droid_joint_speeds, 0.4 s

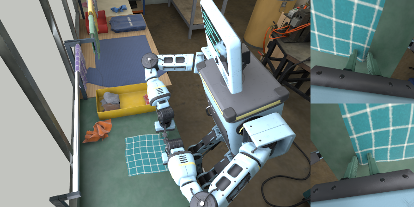R joints 108 25 -117 121 71 -68 13, 343 -86 13, 1 0 -100, 100 -5 1, 26. L joints 95 34 -102 121 66 -80 -1, 351 112 13, 0 0 -100, -100 4 0, 26. Torso joints 445. Base. Camera 564 574 1086, -16 -64 -75, -97 22 2

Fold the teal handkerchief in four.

[-0.01, 0.00, 0.00, -0.07, 0.02, 0.02, -0.07, 0.85, 0.00, -0.01, 0.01, -0.07, 0.01, 0.02, -0.06, 0.85, 0.000, 0.000, 0.000, 0.000]
